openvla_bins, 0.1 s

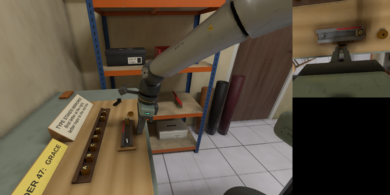R -24 120 511, -21 89 41, -10 -44 89, 13. Camera 376, -2 -90 -44

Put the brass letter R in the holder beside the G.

128 124 126 128 129 128 22
